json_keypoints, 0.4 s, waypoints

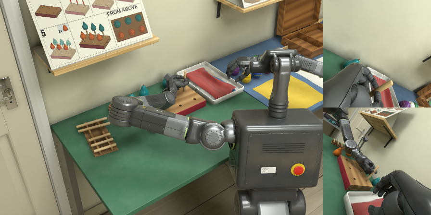R 541 55 128, 6 49 -87, 10 86 50, 26, tips 15 26 125, 21 67 126, 4 68 125, -12 68 122, -27 69 109. L 575 271 104, 53 -84 -10, -83 -54 12, 0, tips 17 -36 106, 19 -56 108, 7 -45 63, -10 -43 56, -22 -42 51. Base. Camera -870 431 1083, 78 -2 -62, -3 -100 0
{"right": {"points": [534.3, -4.4, 231.9, 538.9, 34.7, 116.2, 543.7, 74.8, 139.3], "thumb": [15.1, 26.0, 124.8], "index": [20.9, 67.4, 125.6], "middle": [4.0, 67.6, 125.5], "ring": [-12.5, 68.2, 121.9], "little": [-27.4, 69.4, 109.0]}, "left": {"points": [511.6, 371.6, 115.3, 567.1, 265.3, 105.0, 583.7, 276.1, 102.5], "thumb": [17.0, -35.5, 105.6], "index": [18.6, -55.9, 108.1], "middle": [6.6, -45.1, 63.2], "ring": [-10.0, -43.3, 56.0], "little": [-21.9, -42.0, 51.3]}, "base": [0.0, 0.0, 0.000]}

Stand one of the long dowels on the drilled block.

{"right": {"points": [534.9, -4.1, 231.6, 539.4, 34.9, 115.8, 544.2, 75.2, 139.1], "index": [20.9, 68.1, 125.5], "middle": [4.3, 67.1, 125.3], "ring": [-12.3, 67.7, 121.7], "little": [-27.5, 69.5, 108.9]}, "left": {"points": [511.5, 371.8, 108.0, 566.8, 265.4, 97.4, 583.4, 276.2, 94.7], "thumb": [19.1, -52.8, 96.6], "index": [23.0, -37.8, 94.5], "middle": [6.6, -45.3, 63.9], "ring": [-10.1, -43.4, 55.6], "little": [-21.5, -42.1, 51.4]}, "base": [0.1, -0.1, 0.000]}
